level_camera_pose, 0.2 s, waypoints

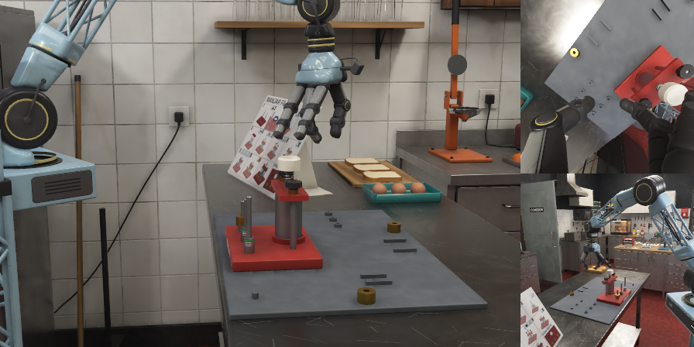R 148 208 1502, 7 100 -1, -69 5 -73, 43, tips 0 -34 175, 30 125 157, 0 32 178, -30 125 157. Base. Camera 465, 0 20 98, 100 0 0
R537552625507600499431505427043t500500500i500500500m500500500r500500500 B500500500

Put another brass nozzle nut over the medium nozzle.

R570563633501600500434501425044i500499500m500501500
